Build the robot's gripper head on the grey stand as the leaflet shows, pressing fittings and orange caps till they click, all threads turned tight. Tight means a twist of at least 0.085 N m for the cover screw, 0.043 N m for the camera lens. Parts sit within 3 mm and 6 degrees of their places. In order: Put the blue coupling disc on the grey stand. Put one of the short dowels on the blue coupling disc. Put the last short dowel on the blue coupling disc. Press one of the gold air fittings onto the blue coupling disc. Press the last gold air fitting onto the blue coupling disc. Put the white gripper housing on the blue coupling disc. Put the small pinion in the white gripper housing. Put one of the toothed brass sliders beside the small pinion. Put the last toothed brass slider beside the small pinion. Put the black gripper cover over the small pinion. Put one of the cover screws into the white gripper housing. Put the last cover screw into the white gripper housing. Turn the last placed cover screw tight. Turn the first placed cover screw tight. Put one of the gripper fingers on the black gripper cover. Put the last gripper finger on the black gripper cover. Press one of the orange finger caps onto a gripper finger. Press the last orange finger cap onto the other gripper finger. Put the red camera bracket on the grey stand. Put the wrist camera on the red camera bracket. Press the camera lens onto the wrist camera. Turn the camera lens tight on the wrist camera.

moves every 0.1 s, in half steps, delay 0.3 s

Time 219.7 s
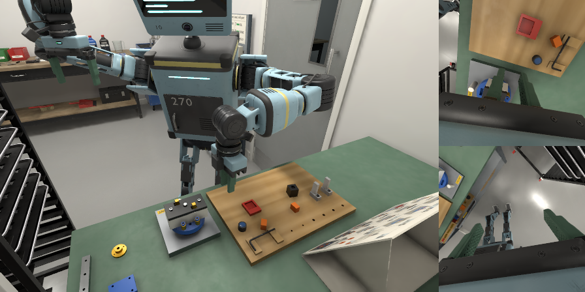C532 R395549425500600500402500519110e348530475 L511615383501600500552500415026e574555420

L600506526500504500500
L598506525
L598506525501502498500
L598506525501504498500
L598506525500504500500
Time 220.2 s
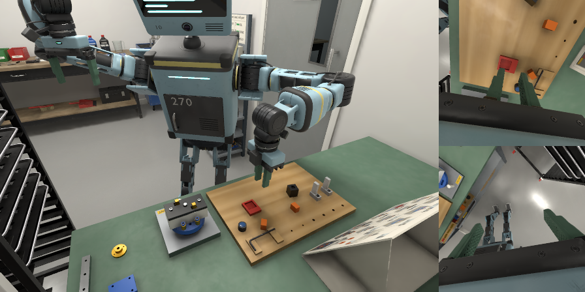C532 R395549425500600500402500519110e348530475 L538617390501600500550500413026e596557435

L598506525
L598508525500502500500
L596512524501504498500
L589518523
L581524521
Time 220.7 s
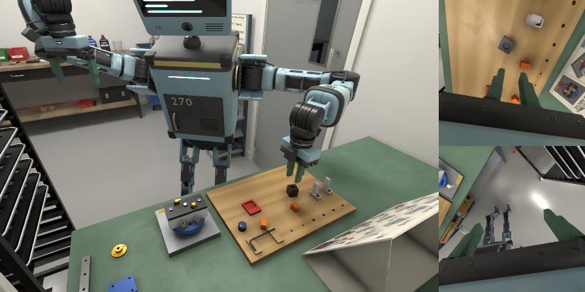C532 R395549425500600500402500519110e348530475 L565619398500600500547500412026e611561456

L557528515
L532528508
L513518503
hold
hold
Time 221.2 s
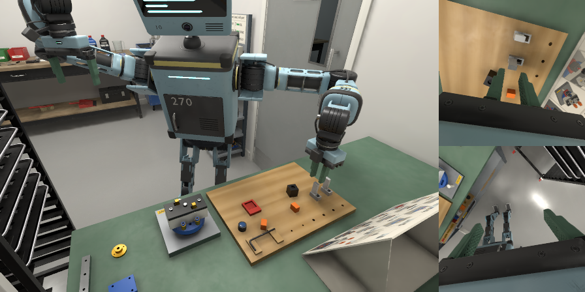C532 R395549425500600500402500519110e348530475 L585625403501600501546501411026e617564472

hold
L497508500
L496516502
L497522500
L498526499
L500528500
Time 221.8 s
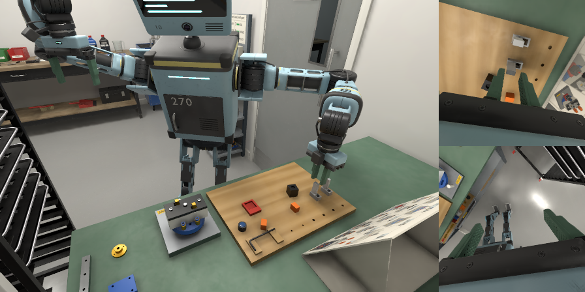C532 R394549425500600500402500519110e348530475 L586626404501600501546501411026e617564472

L500528500
L500520500
L500510500
hold
hold
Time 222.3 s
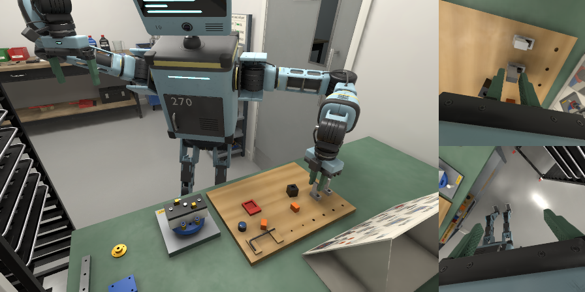C532 R395549425500600500402500519110e348530475 L585634404501600501546501411026e617565471

L500500500500500500473
hold
hold
hold
L500498500
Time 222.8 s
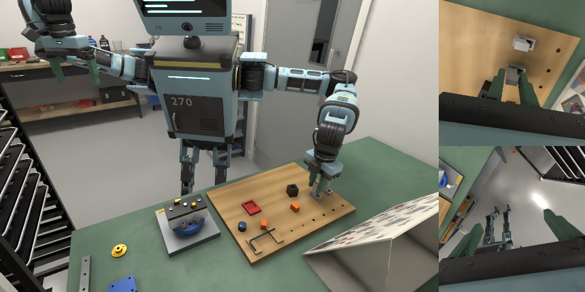C532 R395549425500600500402500519110e348530475 L585635404501600501546501411018e617565471

L500494500
L500490500
L500488500
L500486500
L500488500
L499492502
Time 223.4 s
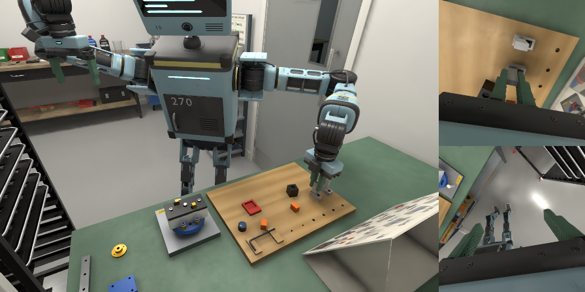C532 R395549425500600500402500519110e348530475 L585634404501600501546501411017e617565471

hold
hold
hold
L487482494
L469464491500502500500
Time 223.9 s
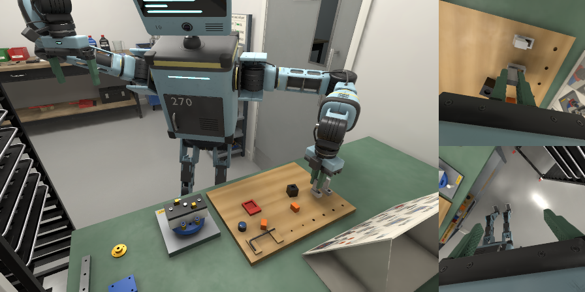C532 R395549425500600500402500519110e348530475 L585632404501600501546501411017e617565472

L441458484
L419462479e483484445
L406468476500502500500
L406470473
L405478475
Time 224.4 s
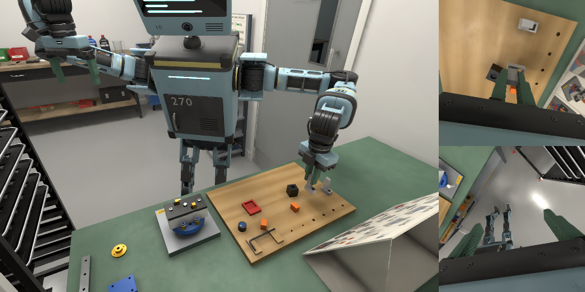C532 R395548425500600500402500519110e348530475 L579626402501600501545500411017e616564468

L402478475
L402478475
L403478473499502502500e444476432
L405478475
L405478475
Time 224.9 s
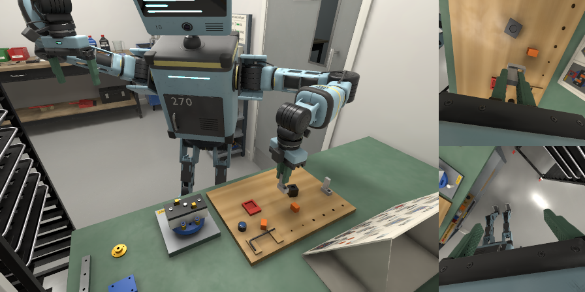C532 R395549425500600500402500519110e348530475 L550617394501600501545500411017e606559448

L404480476
L403478473500502500500
L402476472
L403478473e415478452
L405480475
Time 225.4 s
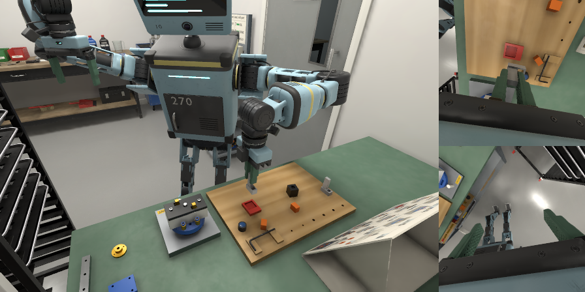C532 R395549425500600500402500519110e348530475 L523611386501600500544500410017e589554430

L405482475497502500500
L408488477
L417498479
L439510484
L463520488
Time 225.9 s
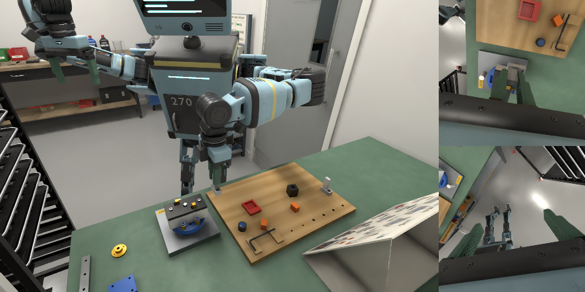C532 R394548425500600500402500519110e348530475 L497606378501600500542499409017e565550417

L485516496
hold
L500500500
hold
L498500499
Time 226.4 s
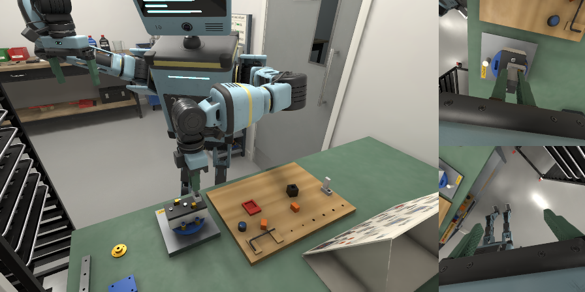C532 R394549425500600500402500519110e348530475 L485609375501600500542499409017e551552412

L489504494502500501500
L480506489
L485506493
L495504496
L500504500
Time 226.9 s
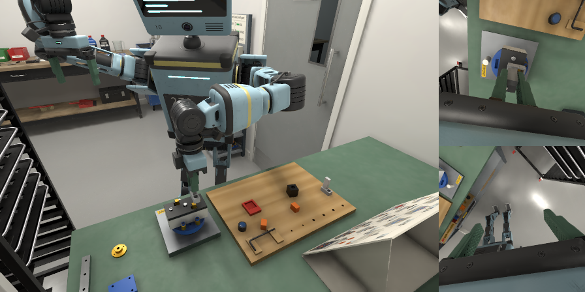C532 R395549425500600500402500519110e348530475 L483609374501600500542500409017e550552412

L500504500
L500506500
L500508500
L500508500
L500510500
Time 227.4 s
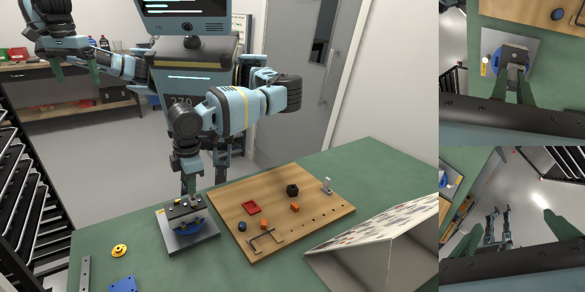C532 R395549425500600500402500519110e348530475 L482611373501600500542500409017e548553412

L500512500
L500514500
L500512500
L500508500
hold
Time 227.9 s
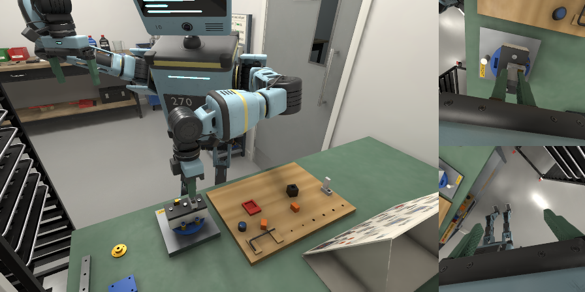C532 R395549425500600500402500519110e348530475 L482614373501600500542500409017e548554412

hold
L500502500500500500510
L500502500501500498507
hold
hold
L500484500
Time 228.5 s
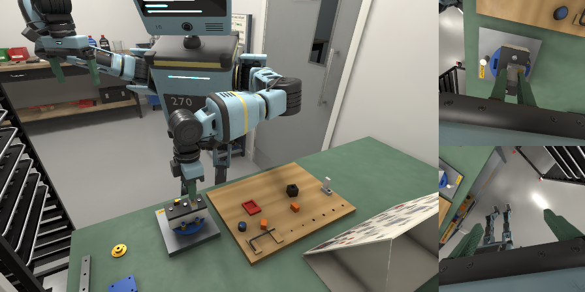C532 R394549425500600500402500519110e348530475 L482615373501600500542500409025e548555411

L500460500
L515444504499494502500
L544444512500482500500
L571460521500472500495
L590486526500466500500e590486526
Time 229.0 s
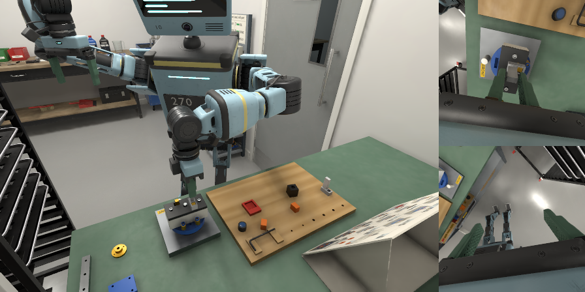C532 R395549425500600500402500519110e348530475 L482613373501600501542500409024e548553412

L597506529502464501500e593494531
L599514531502464501500
L597516529501466498500
L598518528501466498500
L598516528500464500500
